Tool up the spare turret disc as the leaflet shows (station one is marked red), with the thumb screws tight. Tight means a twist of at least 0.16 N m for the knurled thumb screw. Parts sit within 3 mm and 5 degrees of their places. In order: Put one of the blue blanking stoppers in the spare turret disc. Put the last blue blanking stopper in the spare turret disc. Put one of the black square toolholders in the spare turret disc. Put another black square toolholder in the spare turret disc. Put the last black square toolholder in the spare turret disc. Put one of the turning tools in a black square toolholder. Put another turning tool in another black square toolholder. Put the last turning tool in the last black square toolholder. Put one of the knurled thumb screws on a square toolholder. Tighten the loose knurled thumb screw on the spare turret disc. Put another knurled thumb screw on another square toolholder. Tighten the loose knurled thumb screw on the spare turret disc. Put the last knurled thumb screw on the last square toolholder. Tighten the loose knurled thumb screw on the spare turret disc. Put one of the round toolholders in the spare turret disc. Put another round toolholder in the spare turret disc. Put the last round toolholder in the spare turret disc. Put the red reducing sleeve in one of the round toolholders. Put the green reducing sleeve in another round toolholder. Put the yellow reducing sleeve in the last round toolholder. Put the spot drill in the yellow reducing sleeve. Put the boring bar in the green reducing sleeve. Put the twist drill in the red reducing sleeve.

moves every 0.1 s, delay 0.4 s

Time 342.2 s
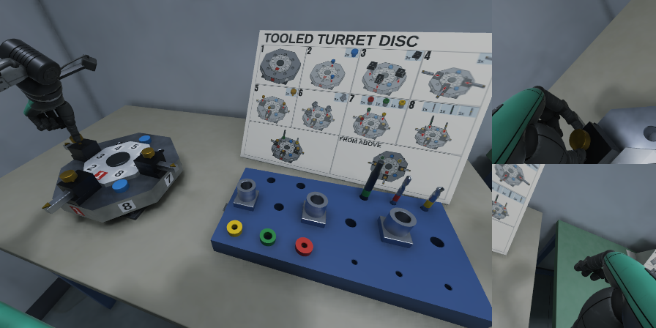C540 R619521272500600500567500574096t515488623i521606624m504606625r487607622l472604602e624530195 L381572371500600500585500447011t507473625i522438625m507456568r490458561l478459556e382534275 E517532

Lt496499500i504499500
Lt496501500i505498500
Lt499502500i501496500
Lt506506499i495493500
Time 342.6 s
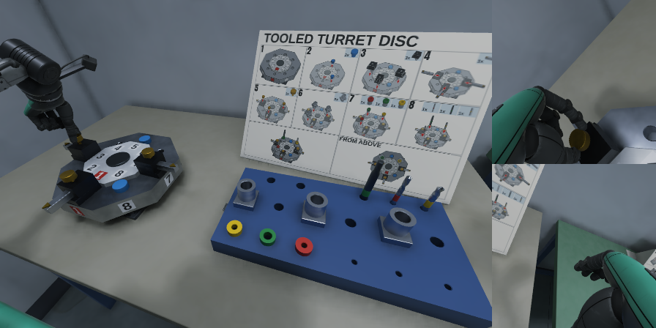C540 R619521272500600500567500574096t515488623i521606624m504606625r487607622l472604602e624530195 L381572371500600500585500447005t501469625i528442625m507456568r490458561l478459556e382534275 E517532

Lt513508500i488492500
Lt515507500i486494500
Lt511502500i490499500
L500500500t506494499i496506499
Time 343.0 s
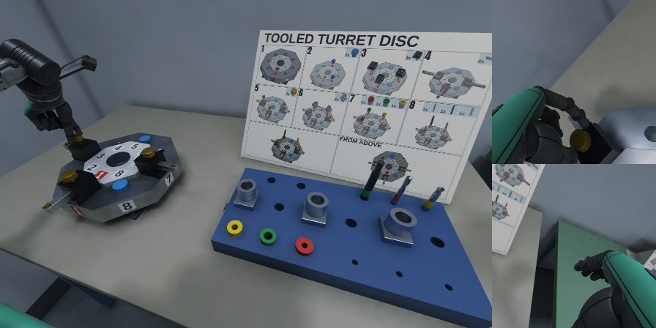C540 R619521272500600500567500574096t515488623i521606624m504606625r487607622l472604602e625530195 L381572371500600500585500447009t500471625i530438625m507456568r490458561l478459556e382534275 E517532

Lt502487498i499513498
Lt502485497i501514497
Lt499487497
Lt498487497i503512497
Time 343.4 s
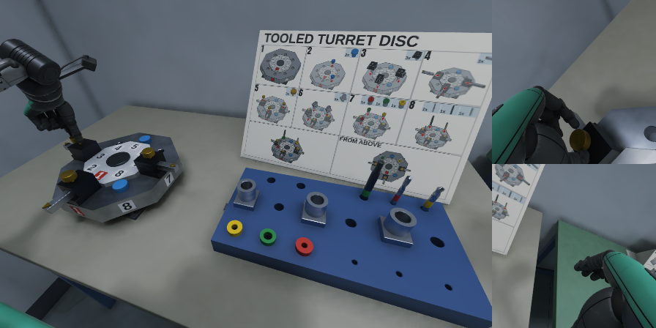C540 R619521272500600500567500574096t515488623i521606624m504606625r487607622l472604602e625530195 L381572371500600500585500447016t514476625i516434625m507456568r490458561l478459556e382534275 E517532

Lt497486497i504512496
Lt497485497i505513496
Lt497484497i504513496
Lt497483497i503513496
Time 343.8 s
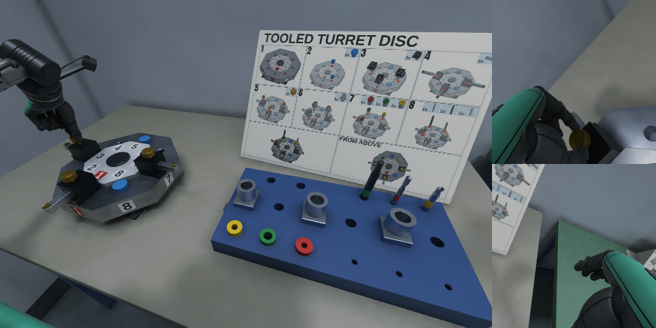C540 R619521272500600500567500574096t515488623i521606624m504606625r487607622l472604602e624530195 L381572371500600500585500447013t513474625i516437625m507456568r490458561l478459556e382534275 E517532

Lt499483498i502514497
Lt500483498
Li499513496
Lt496497500i503500500
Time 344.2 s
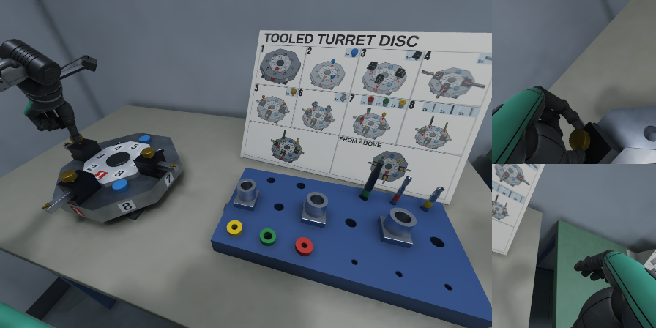C540 R619521272500600500567500574096t515488623i521606624m504606625r487607622l472604602e624530195 L381572371500600500585500447010t507472625i523439625m507456568r490458561l478459556e382534275 E517532

Lt495500500i504497500
Lt497502500i503496500
Lt503505500i498494500
Lt510507500i491492500
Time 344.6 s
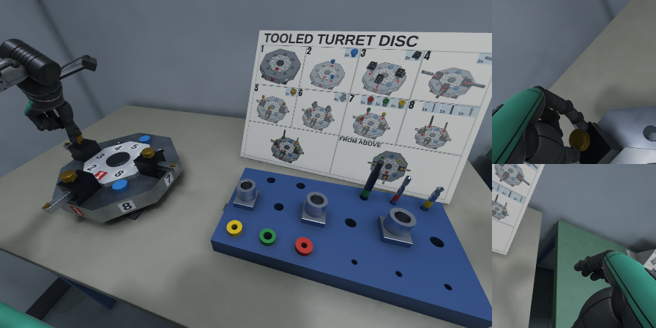C540 R619521272500600500567500574096t515488623i521606624m504606625r487607622l472604602e624530195 L381572371500600500585500447005t501469625i529443625m507456568r490458561l478459556e382534275 E517532

Lt515507499i486493500
Lt513504499i488497500
Lt508497499i493503499
Lt503490498i498510498
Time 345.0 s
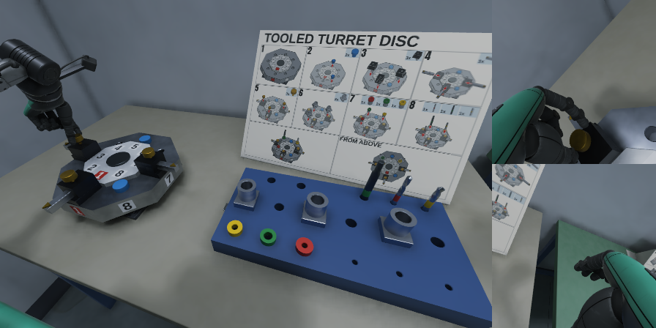C540 R619521272500600500567500574096t515488623i521606624m504606625r487607622l472604602e625530195 L381572371500600500585500447012t502473625i527436626m507456568r490458561l478459556e382534275 E517532

L500500500t502486497i501514497
Lt499486497i502513497
hold
Lt498486498i503512497
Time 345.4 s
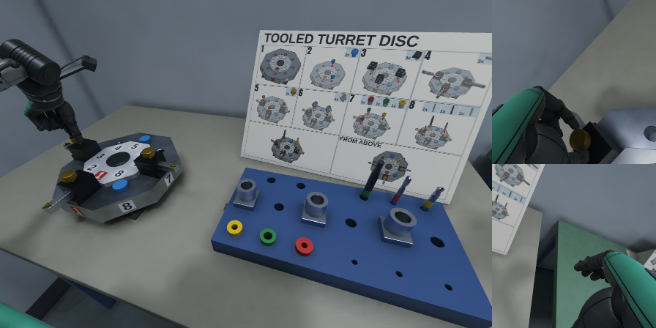C540 R619521272500600500567500574096t515488623i521606624m504606625r487607622l472604602e624530195 L381572371500600500585500447014t514475624i516436625m507456568r490458561l478459556e382534275 E517532

Lt497486498i504512497
Lt497485497i505513496
Lt497484497i504514496
Lt499483497i503514496
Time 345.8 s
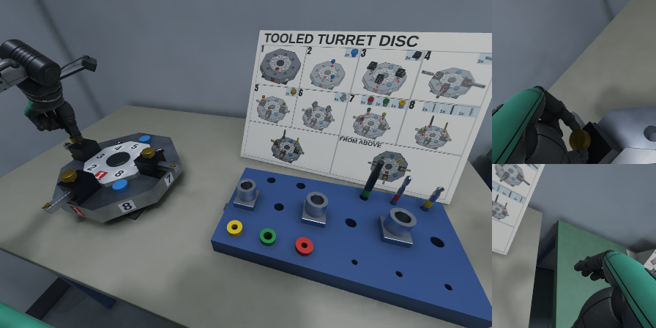C540 R619521272500600500567500574096t515488623i521606624m504606625r487607622l472604602e624530195 L381572371500600500585500447013t513474624i516437625m507456568r490458561l478459556e382534275 E517532

Lt500483498i501514496
hold
Lt497496500i502501500
Lt496500500i504498500
